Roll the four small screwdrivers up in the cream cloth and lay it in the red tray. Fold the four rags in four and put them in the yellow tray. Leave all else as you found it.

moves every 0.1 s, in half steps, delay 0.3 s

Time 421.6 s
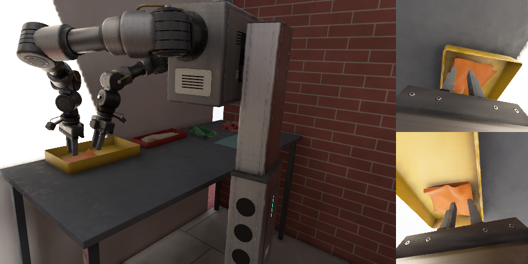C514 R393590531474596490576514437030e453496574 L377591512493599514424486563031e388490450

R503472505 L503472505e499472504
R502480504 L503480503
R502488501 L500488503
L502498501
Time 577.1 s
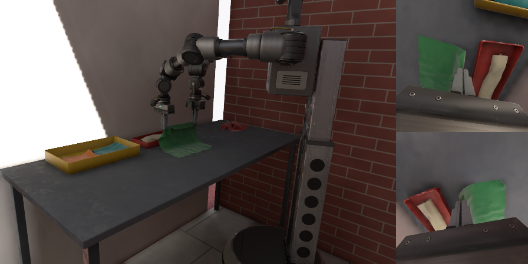C514 R495583633498600498573500432002e523480678 L458583592503600503427500568001e495487549

hold
hold
hold
L500502500 B504500502
B515500507
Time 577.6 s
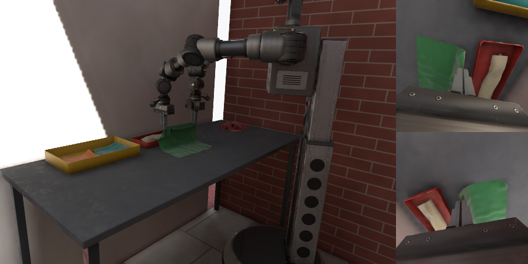C514 R495583633498600498573500432002e523481678 L458583592502600503426500568001e495487549

R498502499 B528500514
B534501517
B529500514
B516500507
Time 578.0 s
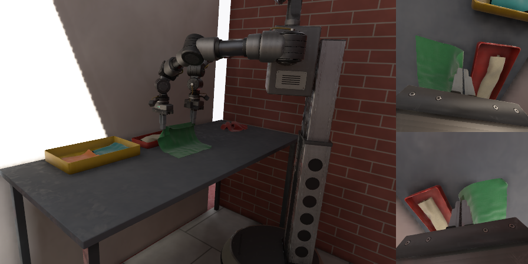C514 R492582632497600498574501433002e520481678 L455582591502600503426499567001e493487548

hold
hold
hold
hold
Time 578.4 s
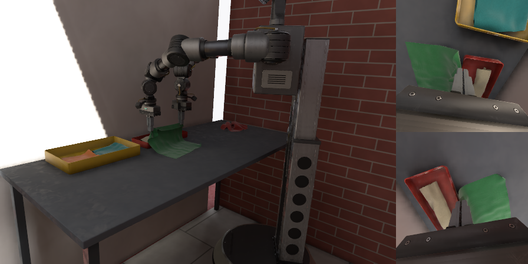C514 R477584630499600498576499435002e505480677 L441585588503600503424501564001e483486545

hold
hold
hold
hold
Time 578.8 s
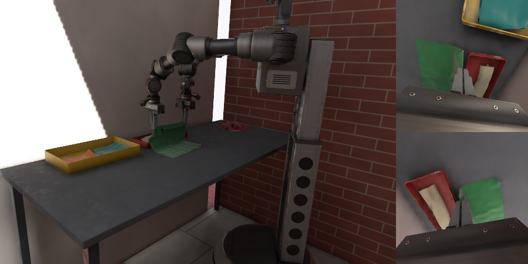C514 R482582630497600498576501435002e506480677 L446581588501600503424499565001e483486545

hold
hold
hold
hold
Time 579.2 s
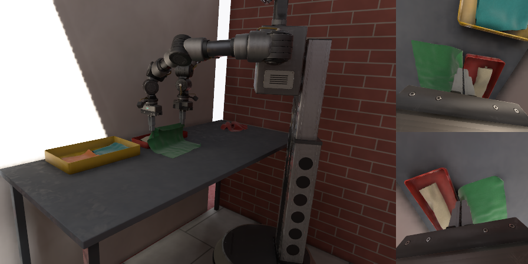C514 R480583630498600498576500435002e506481677 L444583588502600503424500565001e483487546

R496506502
hold
hold
hold
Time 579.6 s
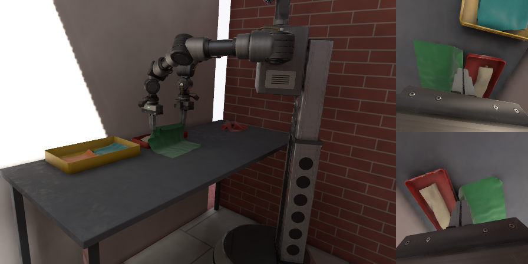C514 R480583630498600498576500435002e506481677 L444583588502600503424500565001e483487546

hold
hold
L500504500
hold
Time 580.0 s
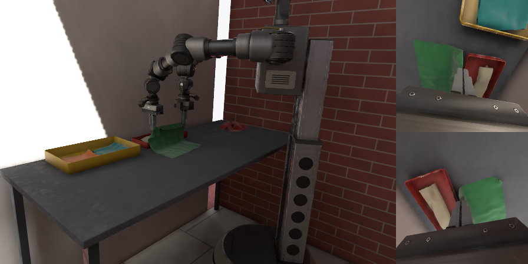C514 R480583630498600498576500435002e506481677 L445583588502600503424500565001e483487546

hold
R504504495 L505504494500498500500
R508508491500498500500 L512508489
R512512484500494500500 L520512483500496500500
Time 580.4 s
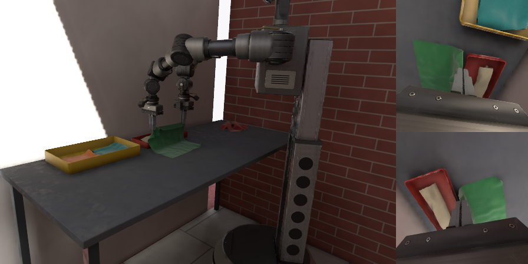C514 R480583630498600498576500435002e506481677 L444583588502600503424500565001e483487546

R515514479500492500500 L528514477500494500500
R520516477500492503500 L533516473502494501500
R522520477500494503500 L535518475502494501500
R524522478500494503500 L534520476502494501500
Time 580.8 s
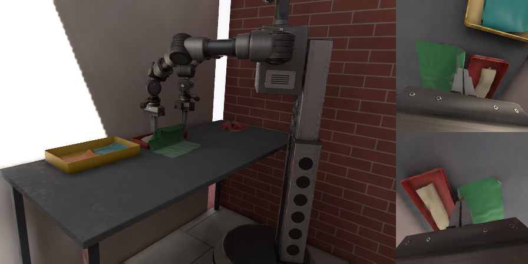C514 R481585628498600498578500437002e505482676 L447585586502600503422500563001e482487542

R524524481503494503500 L532522478503494503500
R524524484503494503500 L532524478502494504500
R524524484503494505500 L531524479503494505500
R524526484503494505500 L533526481505494504500
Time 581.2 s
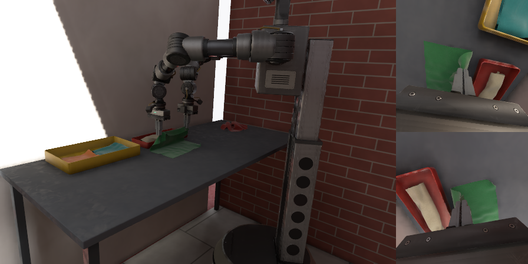C514 R486588623496600498580502440002e504484673 L454588580501600504420498560001e479487533

R523526486503494505500 L533526481505496504500
R518520489 L524522484503496503500
R512512492502498501500 L515514489
R505508497 L507506495
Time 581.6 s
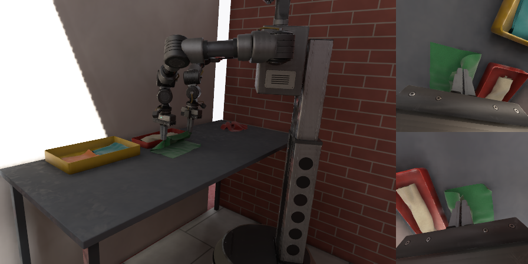C514 R491593620493600500582506444002e504488670 L460593576497600506418494556001e478490524

L504504498
hold
L500502500499500502500
hold
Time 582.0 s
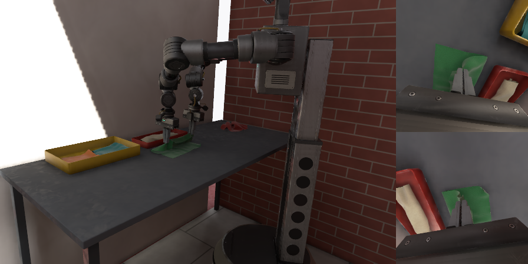C514 R493595619492600501583507445002e503491668 L463595574496600507417493555001e478492520

hold
hold
R501500493500500503500 L501502493502500501500
R503500484 L502502486
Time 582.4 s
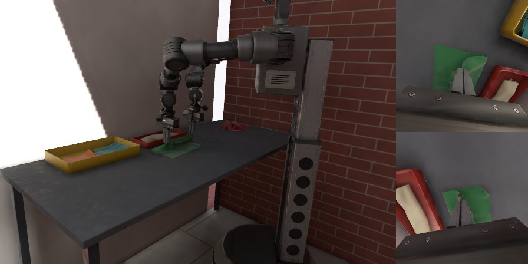C514 R493595619492600501583507445002e503491668 L463595574496600507417493555001e478492520

R504500474503498503500e492496469 L502500476503500503500
R505500467503500503500e490494460 L505500470503500503500
R504502464503500505500 L504502464502498504500e499490465
R506504466503500505500 L506504466503500505500
R507504467503500505500 L507504467503500505500
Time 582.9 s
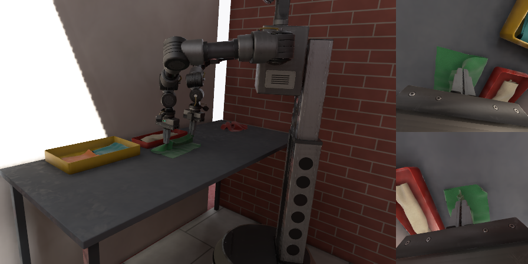C514 R493595616491600501583508445002e502491665 L463595572495600508417491555001e478492517

R506506468502500504500 L509506468503500503500
R507506474502498504500 L505506475503500503500
R503504484 L503506484
L502504494
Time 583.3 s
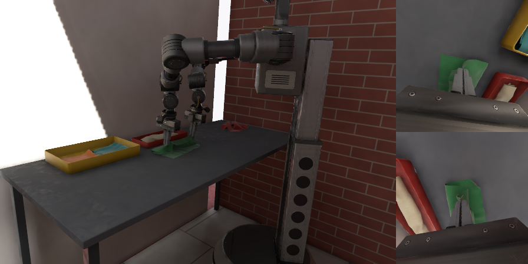C514 R494595609488599504583512445002e501491656 L464595565491599510417487555001e478491509

R500502500
hold
hold
hold
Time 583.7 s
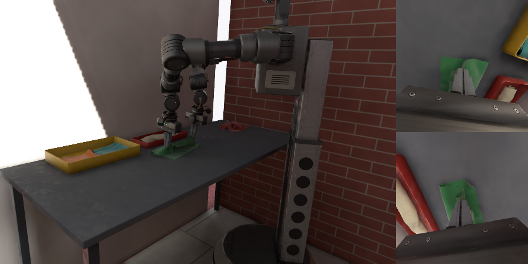C514 R495596605486599505583514446002e500492652 L465596561490599511418486555001e478491504

hold
hold
hold
R502486504498502496500 L499486504497500497500
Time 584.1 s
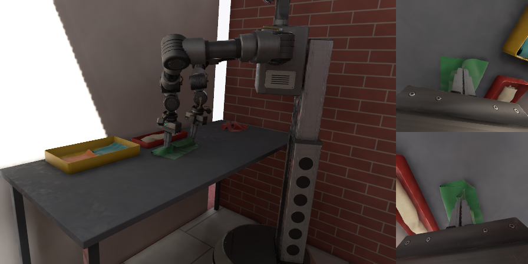C514 R495596606486599504583514446002e500492652 L465596561490599511418486555001e478491504

R503468508495504493500 L499468510495502493500
R505448515494504489500 L497446519492504491500
R510436522493504486500 L502434523492504488500
R513424519492506488500e506436545 L506424524492504488500e497468519
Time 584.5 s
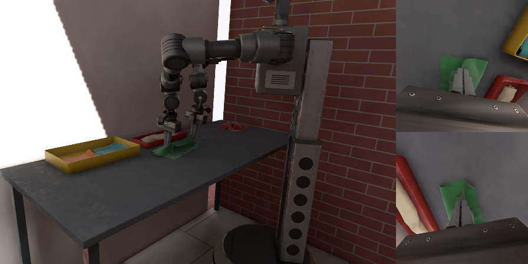C514 R495594606488599504583512445002e500492653 L465594562492599510417488555001e478490505

R521422513494506489500 L511422518492506491500e501438527
R526422504497506492500 L516422509495506493500e503422521
R530422499498506496500 L520420504497506497500e505424510
R534426497500506497500 L526426501498504499500e507444492
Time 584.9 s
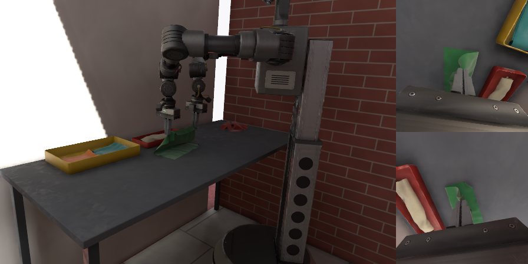C514 R497580610495600499581503441002e501482662 L466580566499600505418497558001e477483510

R535428493500504500500 L526428501498506499500
R536428492500504500500 L528428498
R539430489500504500500 L532430493501504498500
R546434484501504498500 L540434487500504500500
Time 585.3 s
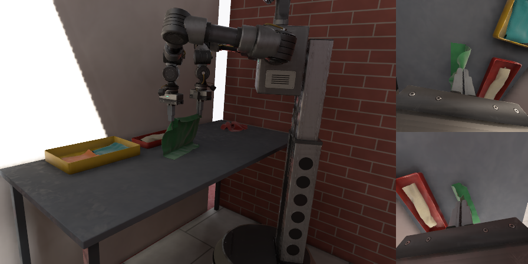C514 R503564609498600498579500438002e503469665 L470564567501600503421499561001e478469512

R552440476 L548440481
R555448470 L552446473
R555456470 L553454469
R542468476 L542468476e514468472
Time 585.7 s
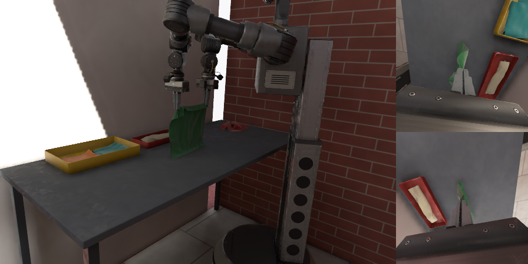C514 R512550607497600498577501436002e505458664 L477550565501600503423499564001e480459508

R527480484498500499500 L526482485e510476485
L512494495
R503500500
hold
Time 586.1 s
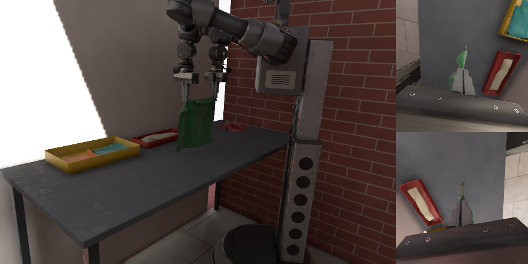C514 R522541601498600498577501436002e507448656 L487541559501600503423499564001e484450501

hold
hold
hold
L500502500
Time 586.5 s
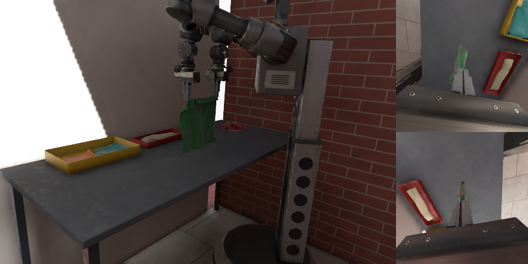C514 R522541601498600498577500436002e507448656 L487541559502600502423500564001e484450501

hold
hold
hold
hold
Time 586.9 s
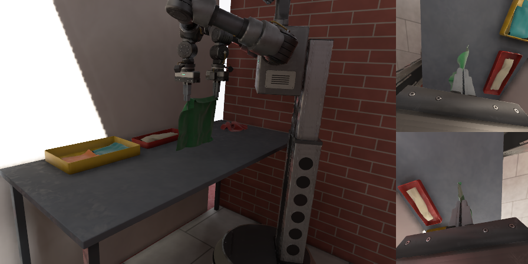C514 R522541601498600498577500436002e507448656 L487541559502600502423500564001e484450501

hold
hold
hold
hold
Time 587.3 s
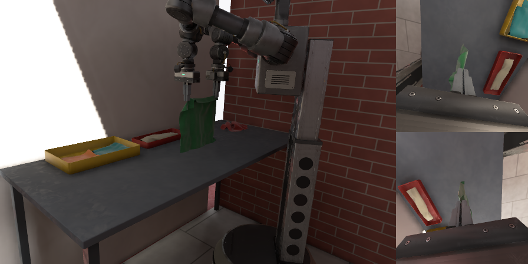C514 R522541601498600498577500436002e507448656 L487541559502600502423500564001e484450501

hold
hold
hold
hold
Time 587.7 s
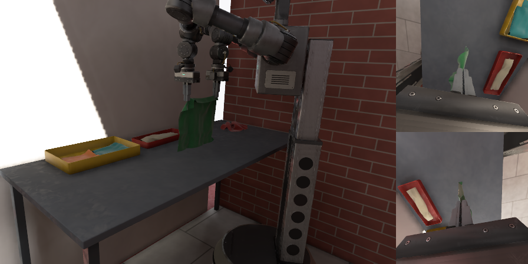C514 R522541601498600498577500436002e507448656 L487541559502600502423500564001e484450501

hold
hold
hold
hold
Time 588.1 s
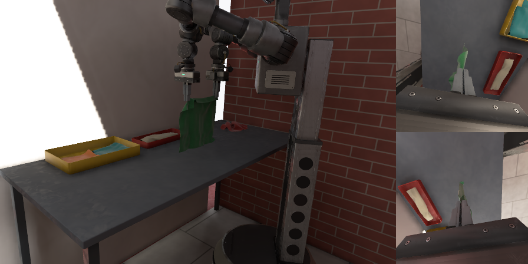C514 R522541601498600498577500436002e507448656 L487541559502600502423500564001e484450501

hold
hold
hold
hold
